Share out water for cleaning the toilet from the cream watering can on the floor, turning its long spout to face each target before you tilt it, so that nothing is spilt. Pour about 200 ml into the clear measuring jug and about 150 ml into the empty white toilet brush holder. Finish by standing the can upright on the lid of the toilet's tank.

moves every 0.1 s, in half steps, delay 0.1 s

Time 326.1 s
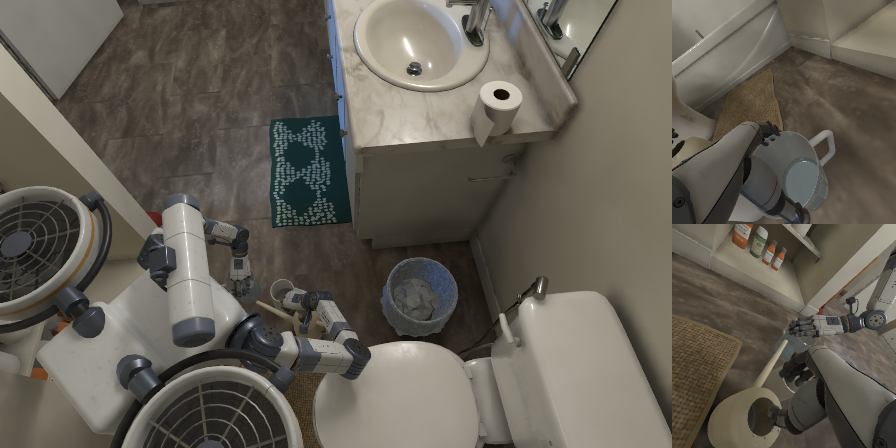C560 R456852360500600500407500538044t514518624i521576625m504577625r487577621l473579610e504771302 L392872399487599499495500600096t515513622i522387619m504386622r488389620l472394601e370771407

R497548501 L500514500501500503500
R499538502 L500510500
R500530500 L500506500
R500524500e490506509 L500502500
R500520500
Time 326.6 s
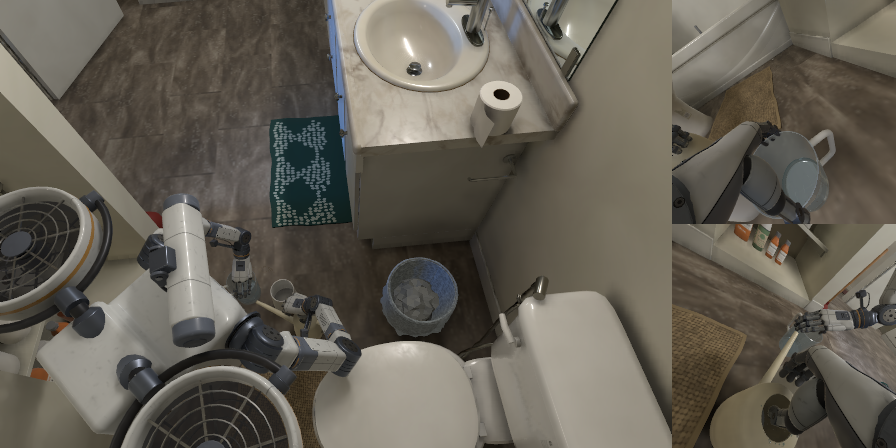C560 R456865360500600500407500538044t514518624i521576625m504577625r487577621l473579610e498777305 L392876399485599499494500600096t515513622i521387619m504386622r488389620l472394601e374774405

R502512501
hold
hold
hold
R500500500501500503500t501505500i500496500m500496500r500495500l500497500 L497504501t498483503i499509503m501510502r501507502l500499500
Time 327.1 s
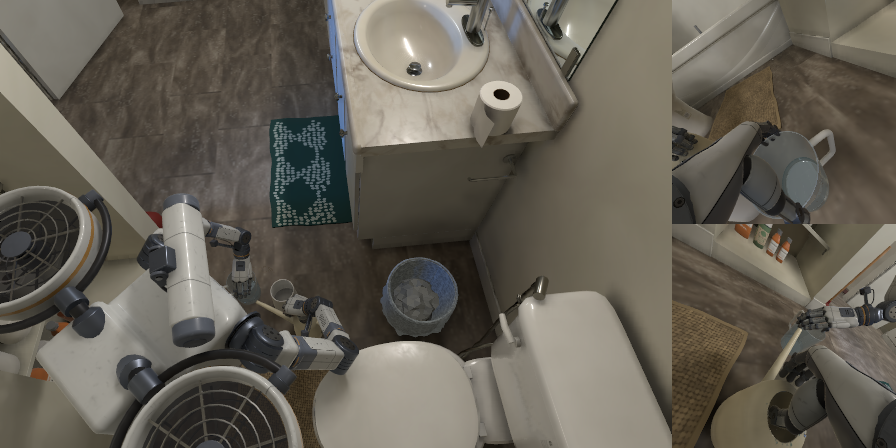C560 R456868360500600500407500538044t514518624i521576625m504577625r487577621l473579610e497777306 L393876398485599499494500600096t515513622i521387619m504386622r488389620l472394601e374774405

R500500500503500505500 Lt500501500i500500501m500500501r500500501
R500500500504498508500i500496500m500496500l500497500 Lt500502499i500498499m500498499r500498499l500498499
R500500500504500512500t500503500i500496500m500496500r500495500l500496500 Lt500504498i500496497m500496497r500496497l500496497
R500502500506500515500i500496500m500496500 Lt500507496i500491492m500494493r500489492l500490492
R500502500505500516500t500503500i500496500m500496500r500495500l500496500 Lt501512492i500489491m500493493r500489491l500492493
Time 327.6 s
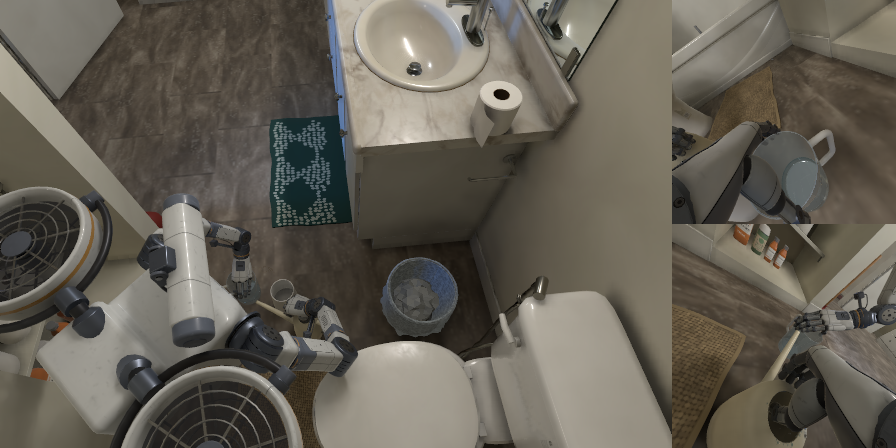C560 R455868360494600502408493537034t515522624i521571625m504572625r487571621l473575610e496778305 L392877399485599499494500600096t515516621i522385618m504383621r487386619l472392600e374774405

R500502500505500516500i500496500m500496500r500495500l500496500 Lt503510494i500494496m500496496r500493494
R499502502505500516500t500503500i500496500m500496500l500496500 Lt500505496i500501502m500499499r500499498l499496496
R498502499506500515500t500503500i500496500m500496500r500495500l500495500 Lr500501501l499496497
R500500500505500510500t500498500i500496500m500496500r500495500l500495500 L502498501
R500500500503500505500i500496500m500496500l500494500 L502488501l499497497
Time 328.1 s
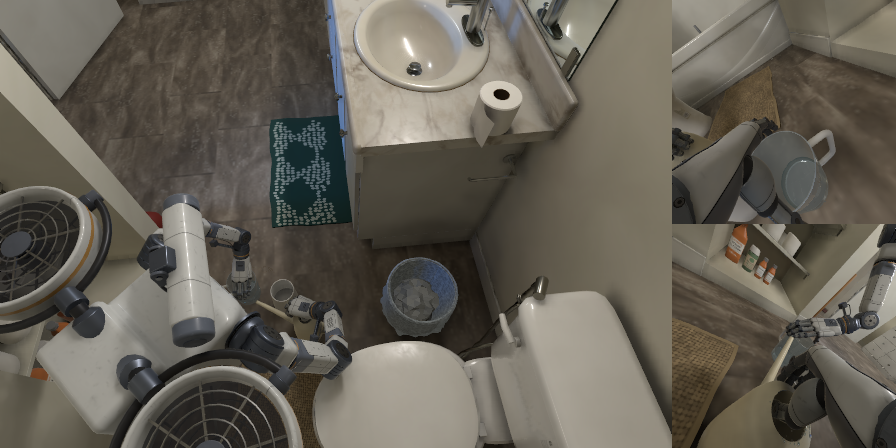C560 R455868360479597508410478537024t515526624i521565625m504565625r487564621l472569610e492782303 L392877399485599500494500600096t516527614i521378613m504378615r487377611l472385594e374774405

R499500502501500503500i500496500m500496500r500495500l500494500 L499476502
Ri500496500m500496500r500495500l500494500 L499456504
Ri500496500m500496500r500495500l500494500 L501438504499498502500
Ri500496500m500501500r500495500l500494500 L511430510499488502500
R503502499m500501500r500499500l500494500 L525432515499478502500
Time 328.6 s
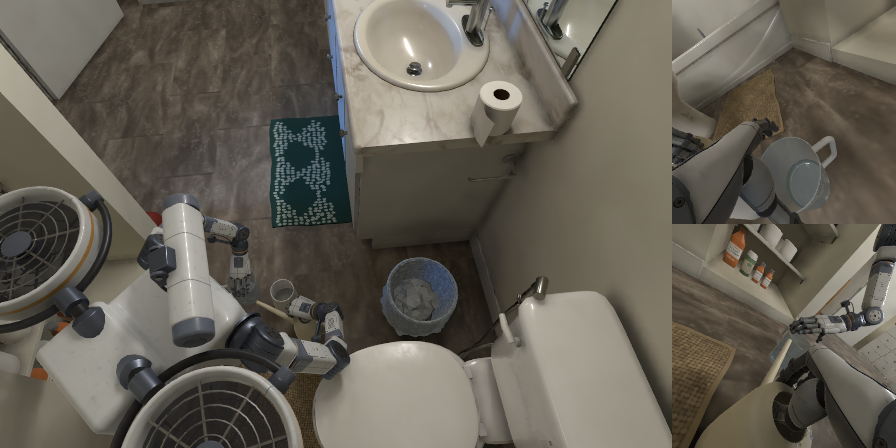C560 R454868360476597509410474536022t515523624i521560625m504561625r487557622l472560610e491782304 L392870399485599500494499600096t514527614i521379614m504378615r487378612l472382591e368767409

R503502499500500500500t501510498i500496498m500498499r500498499l500499500 L537446521497470501500
Rt502524493i499489495m500493497r501496499 L545462524497466501500
Rt504536486i499482492m500489496r501495498 L547470524497464503500
Rt503532486i499482492m500491496r501495498 L549470525499464502500
Ri499482492m500491497r501496498l500497500 L547472524499464502500
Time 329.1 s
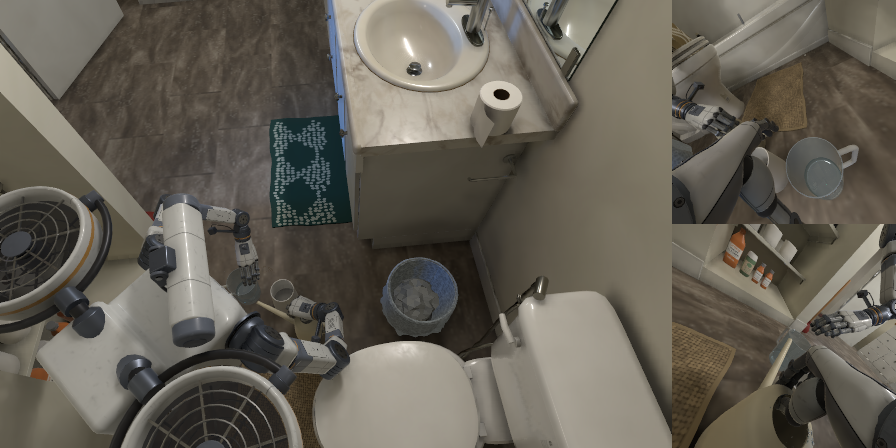C560 R454868360476597509410474536000t516541620i521553623m504556623r488553621l472556610e491782304 L402854405484598494467500594096t514527614i521379614m504378615r487378612l472382591e364761413

Rt503524488i498481491m501491497 L547470524499464502500
Rt503525487i498479490m501490496r500497499l501496500 L547472524499464502500
Rt503526487i498479490m501489496r500498499l501497499 L547472524497464501500
Rt503526486 L541474522497468501500
Ri499479490 L534478518499474502500
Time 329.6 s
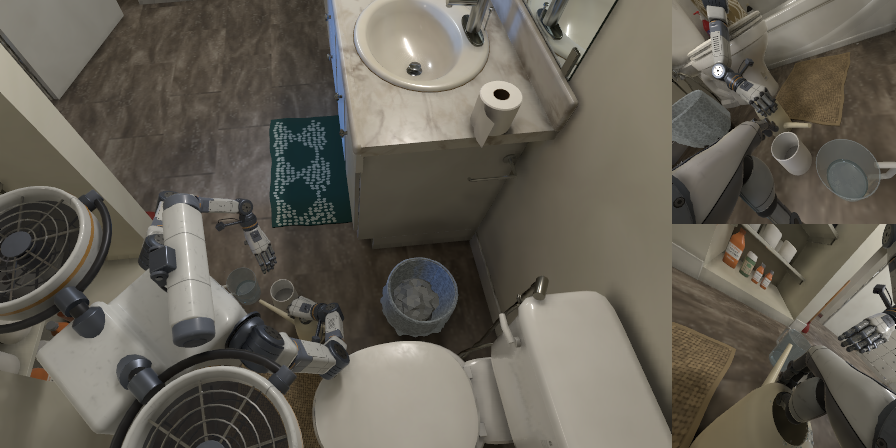C560 R454868360475596509411473536000t517541620i521553624m505554624r488551620l473552610e490782304 L415846411485598487437501578096t514527614i521379614m504378615r487378612l472382591e365758415

L525484513500482500500
L516490510500488500500
Rt503527486i499478489r500500501
L502498501500498500500
hold
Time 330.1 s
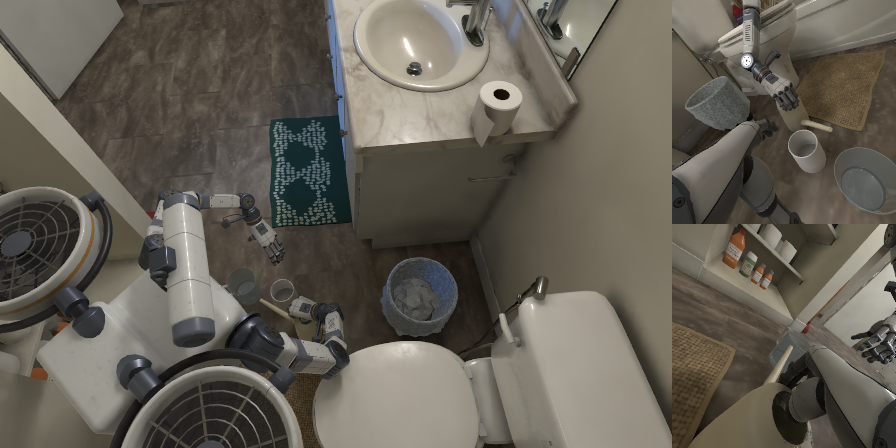C560 R454868360475596510411473536000t516541621i520552625m505553624r488550620l473551609e490782304 L421842414486598484426500567096t514527614i521379614m504378615r487378612l472382591e366757415

Rr500498499
hold
hold
hold
R504498501
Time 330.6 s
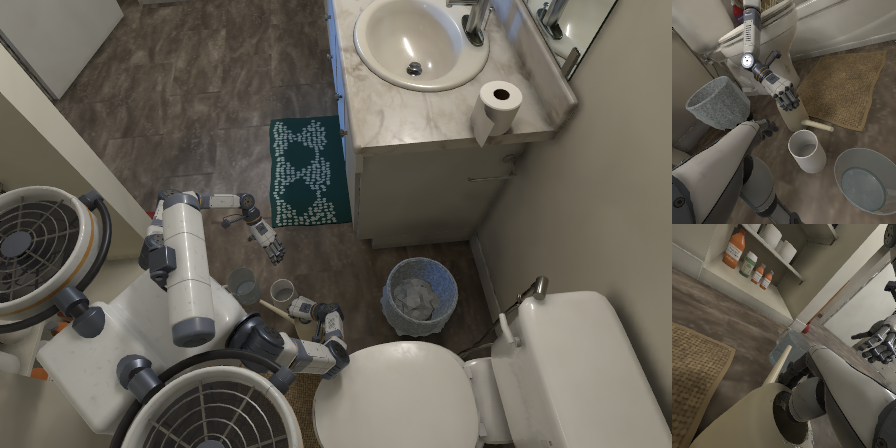C560 R454868360475596509411473536000t517541621i521552625m505553625r488550621l473551609e490782304 L421842414486598484425500567096t514527614i521379614m504378615r487378612l472382591e366757415

hold
R502500501
Rt504527485m500490494r500500501
hold
R500496500
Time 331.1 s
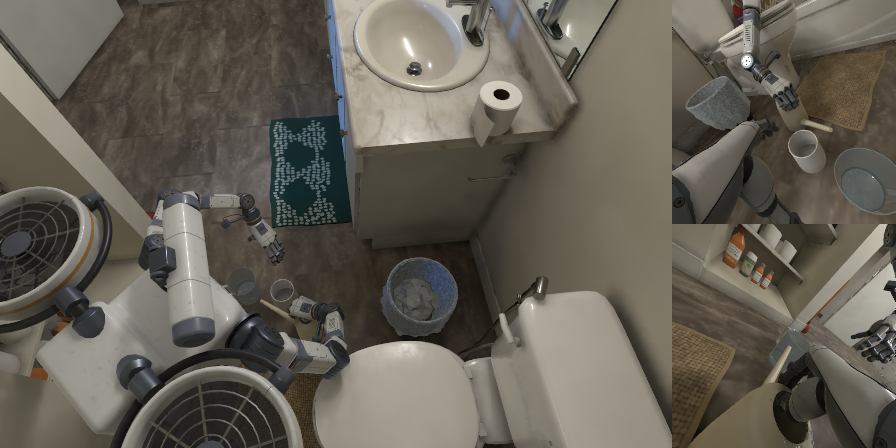C560 R455868360475596509411473536000t517541621i521552625m504553625r488550621l473551609e490782304 L421842414486598484425500567096t514527614i521379614m504378615r487378612l472382591e365757415

R500492500i498478488r501496498
R501482503499502496500
R501470503498502493500
R501464503498502493500
R501460503498502493500
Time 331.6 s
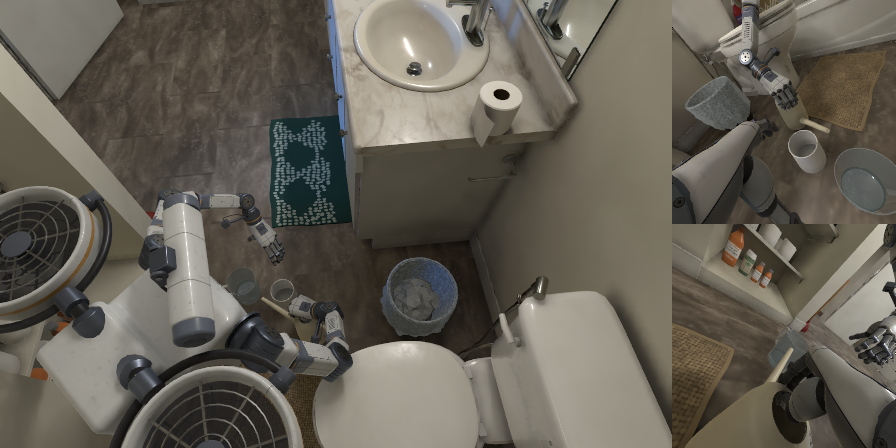C560 R455865360477597509410476537000t517541621i521552625m503552624r489548620l473551609e493781301 L421842414486598484425500567096t514527614i521379614m504378615r487378612l472382591e365757415

R501466503r500499499e527478494
R501476503497500495500
R501486503
hold
Rt503527485r499500500
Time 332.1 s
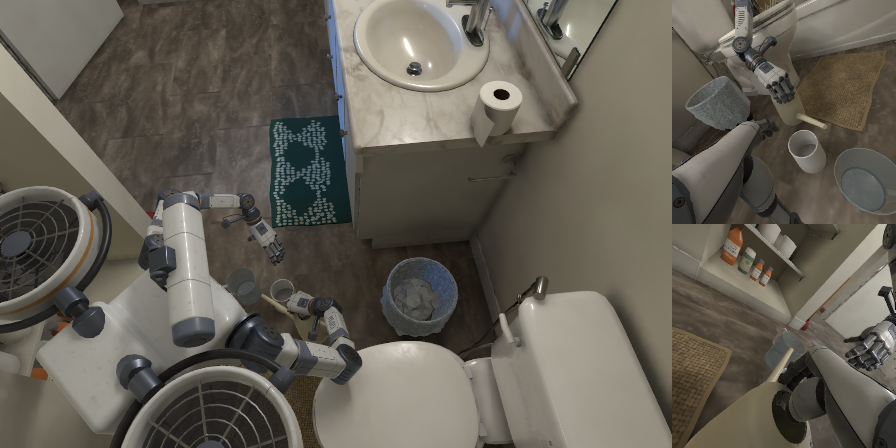C560 R455858361481598508410480538000t517541621i521552625m503552624r488549620l473551609e499776300 L421842414486598484425500567096t514527614i521379614m504378615r487378612l472382591e366757415

hold
hold
hold
Rr501498499
R500500500499500497500
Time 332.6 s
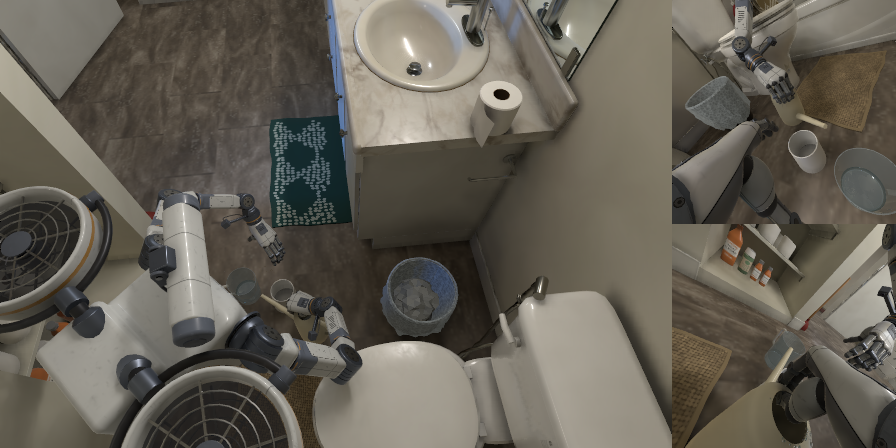C560 R455858361481598508410479538000t517541621i521552625m503552624r487549620l473551609e499776300 L421842414486598484425500567096t514527614i521379614m504378615r487378612l472382591e366757415

hold
hold
Ri498477487r500499500
hold
hold
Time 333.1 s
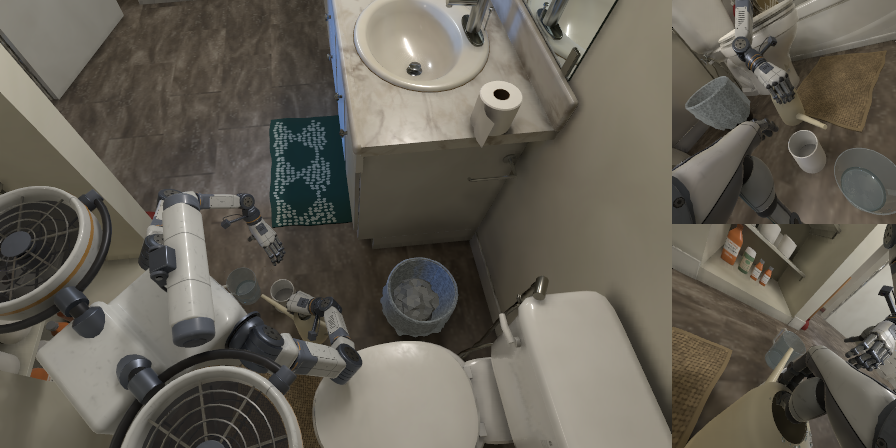C560 R455858361481598508410480538000t517541621i521552625m503552624r488549620l473551609e499776300 L421842414486598484425500567096t514527614i521379614m504378615r487378612l472382591e366757415

R506496502499500497500
R512492502499500496500
R520488503498502493500
R528484503497502490500
R540480505495502490500
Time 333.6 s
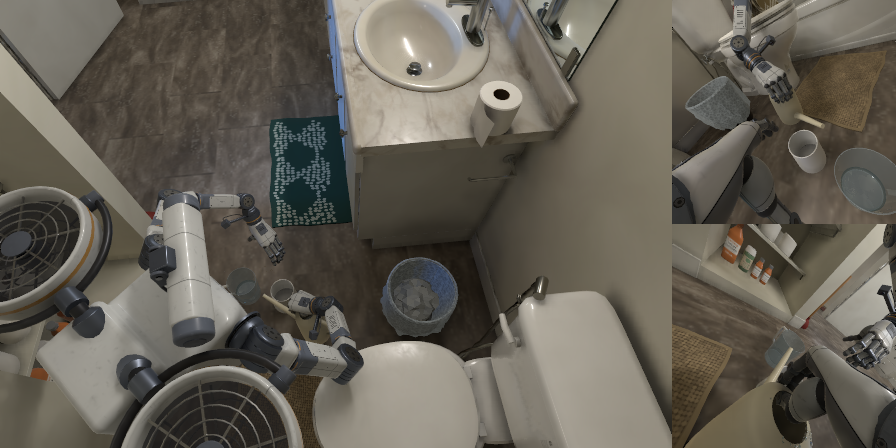C560 R457857361483598508410482539000t517541621i521552625m503552624r488549620l473551609e500775300 L421842414486598484425500567096t514527614i521379614m504378615r487378612l472382591e366757415

R545476509494504487500
R546478514492504485500
R539482515491504484500
R525488519491502484500
R514494522491502484500
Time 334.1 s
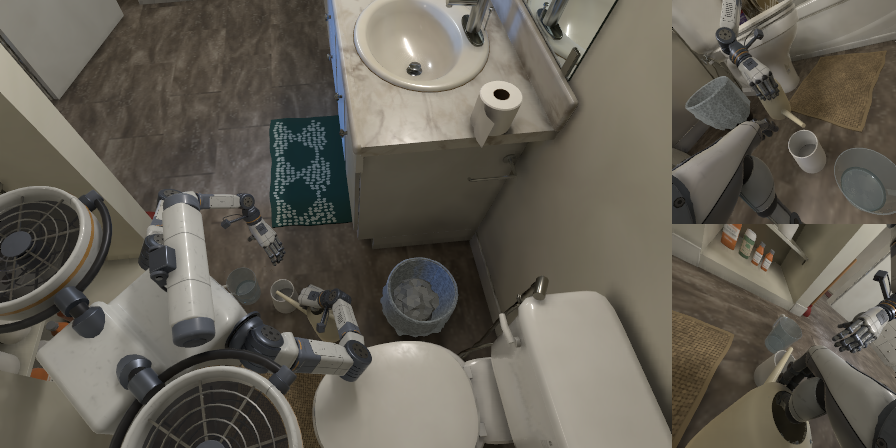C560 R469852364494600503410494542000t517541621i521552625m503552624r488549620l473551609e505770301 L421842414486598484425500567096t514527614i521379614m504378615r487378612l472382591e366757415

R506498521492502485500
R505498516494502487500
R504498512494500492500
R502498507496500494500
Rt503527486i498476486m502490494
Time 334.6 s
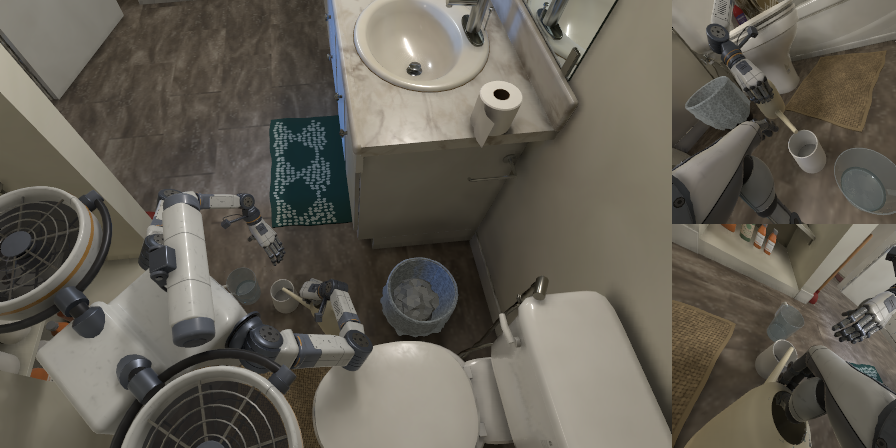C560 R471852369504600497410505543000t517541621i521552625m503552624r488549620l473551609e506768308 L421842414486598484425500567096t514527614i521379614m504378615r487378612l472382591e366757415

hold
hold
R499498502499500496500m499491495
R499496502497500495500
R499494504496500494500
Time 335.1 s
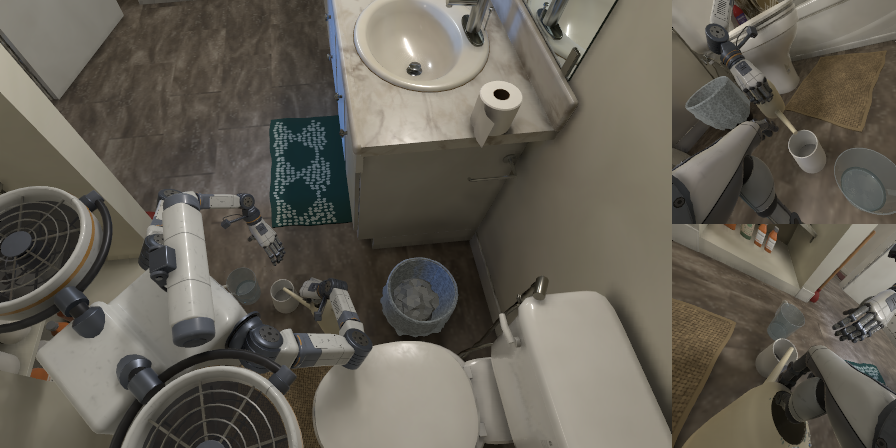C560 R471852369506600496410507544000t517541621i521552625m506552624r488548620l473551609e506768308 L421842414486598484425500567096t514527614i521379614m504378615r487378612l472382591e366757415

R499494504496500492500
R497494503495500490500e506490515
R497492503493500489500
R496490505493500489500
R496492505493500489500
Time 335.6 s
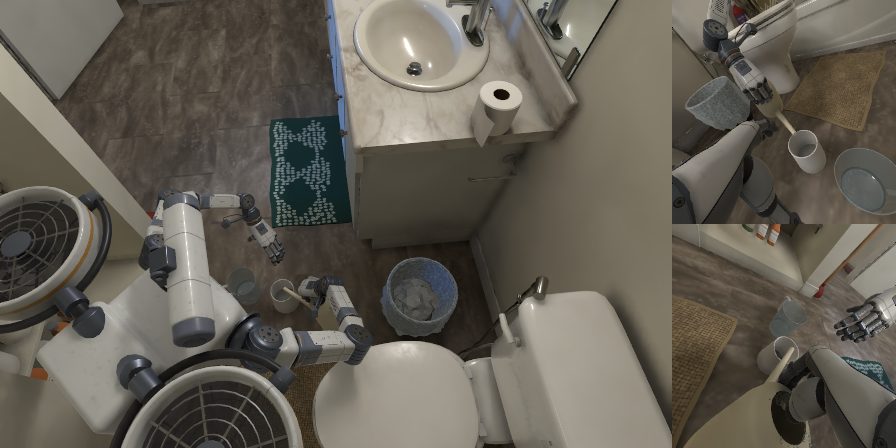C560 R471850370511599493411513543000t517541621i521552625m505552624r488548620l473551609e506767311 L421842414486598484425500567096t514527614i521379614m504378615r487378612l472382591e366757415

R496492505493500489500
R494492504493500489500
R496492505493500489500
R499492504495500490500
R499494504496500492500
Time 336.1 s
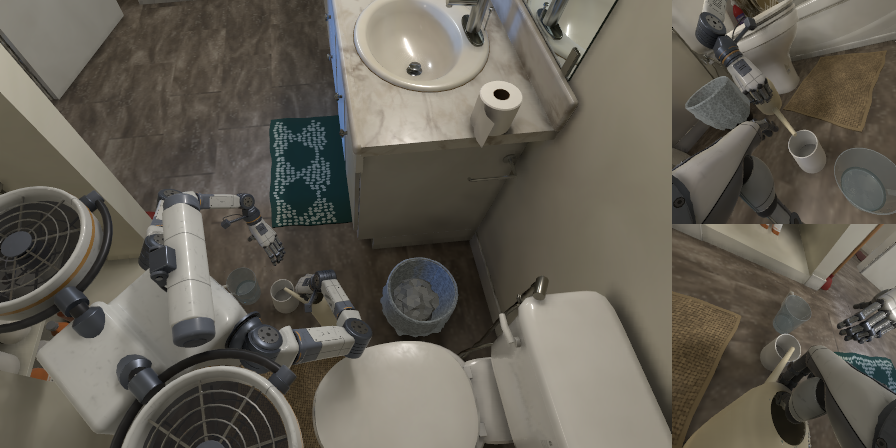C560 R470849371519597488412522542000t517541621i521552625m505552624r488548620l473551609e506766315 L421842414486598484425500567096t514527614i521379614m504378615r487378612l472382591e366757415

R497496501
R500498500497500495500i498475486r500500501
hold
hold
Rt502526486r500496498
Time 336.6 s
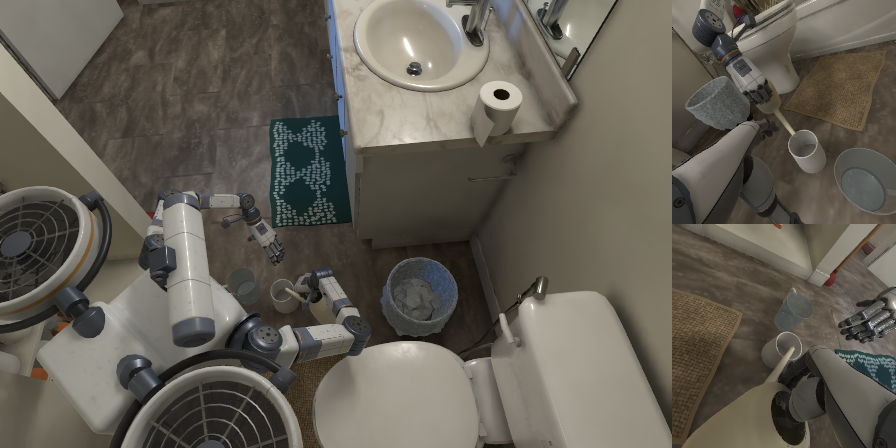C560 R470849371522597486413526542000t517541621i521552625m505552624r488549621l473551609e506766316 L421842414486598484425500567096t514527614i521379614m504378615r487378612l472382591e365757415

hold
hold
hold
Rr501499500
hold
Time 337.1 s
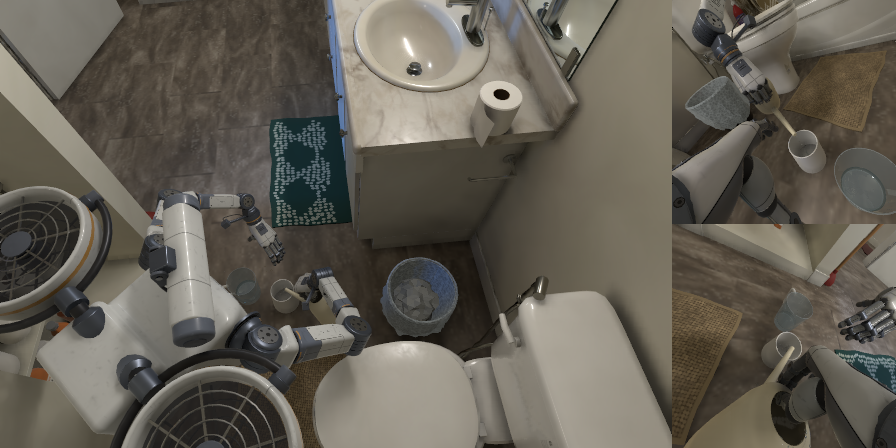C560 R470848371522597487413526542000t517541621i521552625m505552624r487547621l473551609e506766316 L421842414486598484425500567096t514527614i521379614m504378615r487378612l472382591e366757415

hold
R497496501497500497500
R496494501496500494500
R497494501
hold
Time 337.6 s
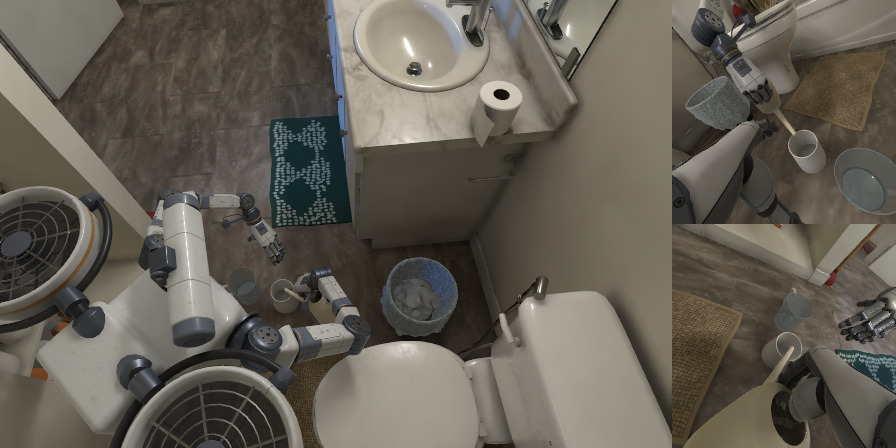C560 R469848371523596485413527542000t517541621i521552625m505552624r488548621l473551609e505766317 L421842414486598484425500567096t514527614i521379614m504378615r487378612l472382591e366757415

hold
hold
hold
hold
hold
